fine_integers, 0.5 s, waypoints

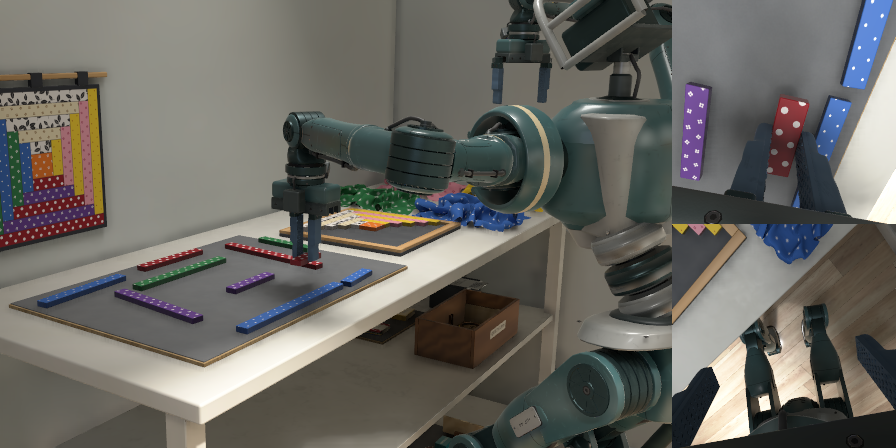R 349 -47 312, 0 0 -100, 0 -100 0, 110. L 193 528 71, 0 0 -100, -85 -52 0, 21. Base. Camera -986 1066 419, 87 -44 -22, -45 -89 1
34936,-4699,31172,-31415,12,-4,11000,19294,52750,7123,-27406,15297,77,2075,0,0,0

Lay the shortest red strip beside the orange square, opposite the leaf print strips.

34938,-4692,31182,-31411,12,1,11000,32215,38043,7181,-27341,15427,79,1588,-1,6,2
